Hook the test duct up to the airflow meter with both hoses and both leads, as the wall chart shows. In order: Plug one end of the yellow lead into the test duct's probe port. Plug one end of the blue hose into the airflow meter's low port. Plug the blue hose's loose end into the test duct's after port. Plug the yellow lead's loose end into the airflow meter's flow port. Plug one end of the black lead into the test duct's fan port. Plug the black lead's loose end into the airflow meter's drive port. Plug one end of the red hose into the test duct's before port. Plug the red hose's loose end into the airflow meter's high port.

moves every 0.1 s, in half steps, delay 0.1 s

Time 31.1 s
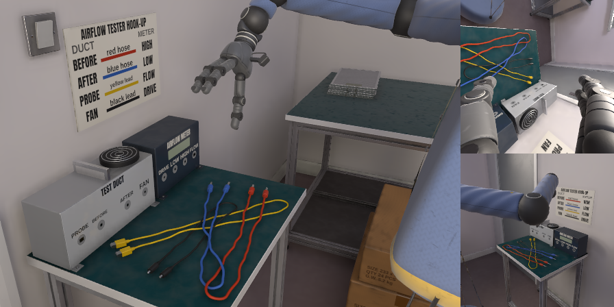C525 R493583509467571438456430444152t500408677i515590678m485590678e630534578

R478496467512490495500e442456496
R479498470512492495500e448454492
R480496472514492494500e446448492
R483498476514492494500e448448488
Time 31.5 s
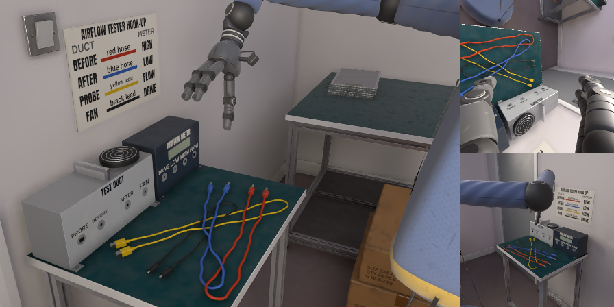C525 R488583503475577442456437436152t500408677i515590678m485590678e617524577

R486498480514494494500e456448490
R486494482513494495500e460446487
R487496485513494495500e461448485
R488498488514496494500e458450482
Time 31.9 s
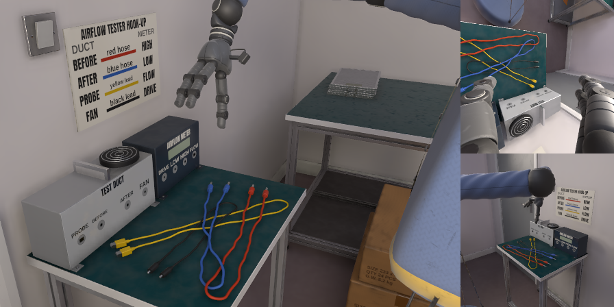C525 R485583499481584449457446428152t500408677i515590678m485590678e607512574

R489496490514496494500e460448481
R490496493514496494500e461448479
R491494496513496495500e466450479
R493496496513496495500e471454481
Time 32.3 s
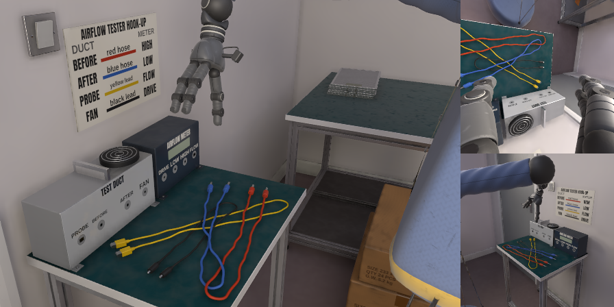C525 R482583498487589457458455421152t500408677i515590678m485590678e598501570

R494494499515498496500e472454480
R495492502515498496500e471454477
R496494503513498495500e472454475
R496492505513498495500
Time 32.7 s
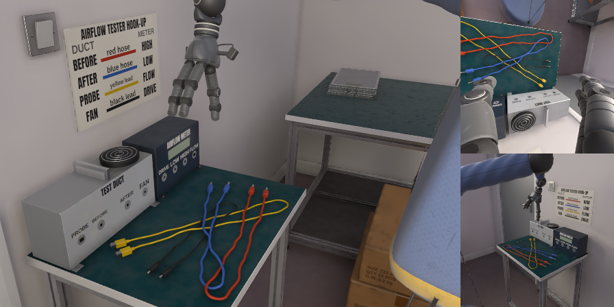C525 R481583498490593466458465416152t500408677i515590678m485590678e592490565

R496492505513498495500e476460477
R496492507513498495500e478456476
R496490507512500497500e481456475
R497490510512500497500e483462476
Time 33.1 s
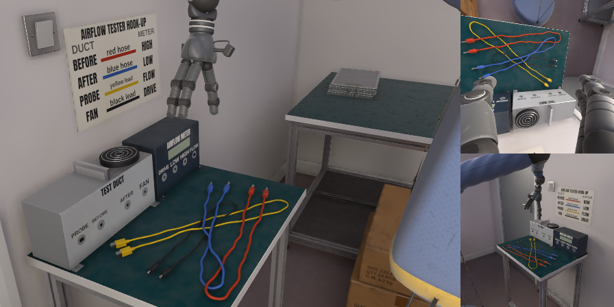C525 R480582500494597475459475413152t500408677i515590678m485590678e587480560

R499490511512500497500e484468479
R499488511512500497500e484468479
R498488508511500496500e484468479
R498490508511500496500e486472480
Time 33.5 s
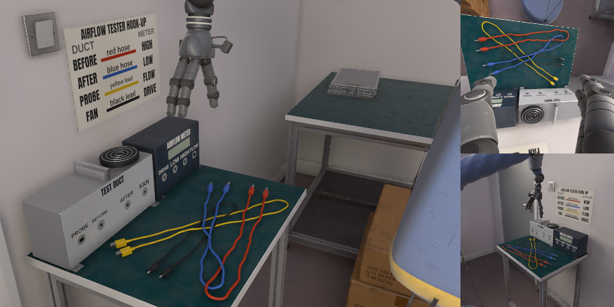C525 R480580504496599483458483411152t500408677i515590678m485590678e584472555

R498490508510500498500e487474480
R500490509510500498500e491476482
R500490509510500498500e491478482
R500490509507500499500e492480485
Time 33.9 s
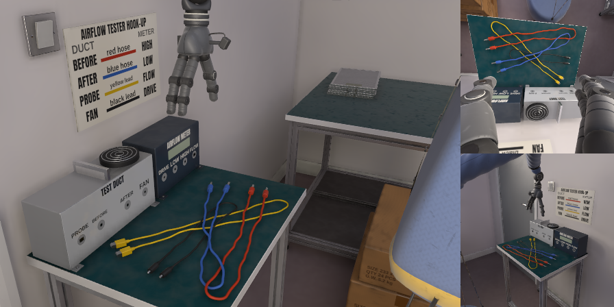C525 R479578506498599490458490410152t500408677i515590678m485590678e581465551

R499488506507500499500e491484487
R499490506507500499500e491486487
R499492506507500499500e493488488
R500492504505500498500e494488490
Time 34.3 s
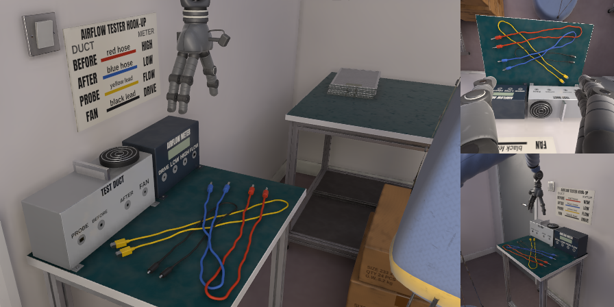C525 R479577509499600495457495410152t500408677i515590678m485590678e580460547

R501492503504500500500e493492492
R501494503504500500500e495494493
R501494503e495496493
hold
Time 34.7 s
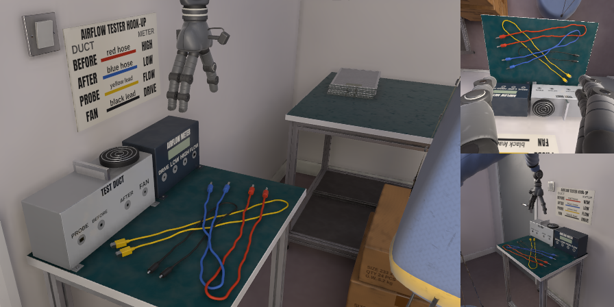C525 R479576511500600499457499410152t500408677i515590678m485590678e579457545

hold
R499496497503500499500
hold
R500498496
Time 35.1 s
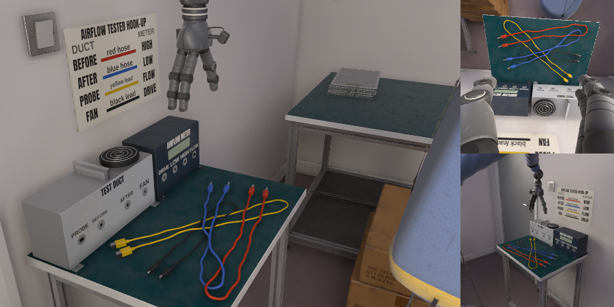C525 R479575511500600500457500410152t500408677i515590678m485590678e579456544

hold
hold
hold
R500496496
R501494494
